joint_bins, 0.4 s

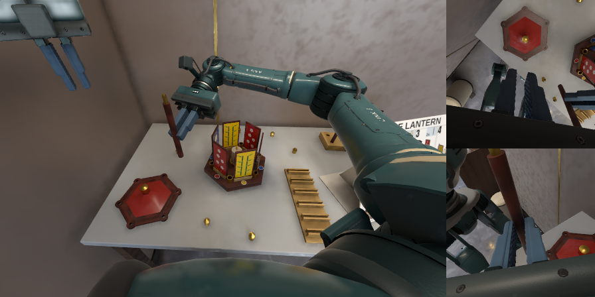R joints 87 41 -86 79 -24 89 92, 431 -92 285, -56 74 -38, 80 60 -1, 13. L joints 128 8 -111 58 129 -99 47, 516 55 400, 0 1 -100, 3 -100 -1, 12. Torso joints 371. Base. Head -28 43. Camera 103 -38 525, 65 -34 -68, -46 -89 0

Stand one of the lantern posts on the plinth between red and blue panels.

122 120 123 127 130 120 121 0 127 129 128 130 128 130 129 29 130 128 128 128 128 128
